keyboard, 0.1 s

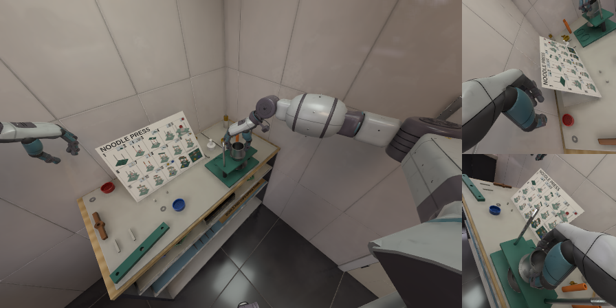R 35 534 569, 1 100 0, -98 1 20, 56, tips 22 18 153, 34 95 155, 9 95 155. L -610 406 393, -19 98 8, -43 -1 -90, 31, tips 22 -32 153, 34 -83 154, 9 -84 155. Base. Head -15 46. Camera 1539, 0 72 70, 100 0 0

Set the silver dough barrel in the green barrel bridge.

R> d1 f8 x15
